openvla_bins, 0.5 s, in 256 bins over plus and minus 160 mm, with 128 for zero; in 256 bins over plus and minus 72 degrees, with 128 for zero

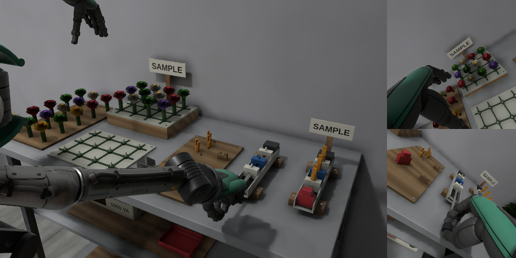R 53 170 718, 12 80 58, 49 -56 67, 10, tips 15 33 124, 24 58 126, 6 58 125, -10 43 56, -22 41 51. L -291 -261 966, 1 90 43, -45 39 -80, 96, tips 15 12 123, 21 -106 124, 4 -106 125, -13 -107 122, -28 -104 102. Base. Camera 514, -1 -90 -43

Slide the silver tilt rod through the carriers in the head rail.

145 115 155 128 128 128 0 128 128 128 128 128 128 128 128 128 128 128 128 128 128 128 128 128 128 128 128 128 255 128 128 128 128 128 128 128 128 128 128 128 128 128 128 128 128 128 128
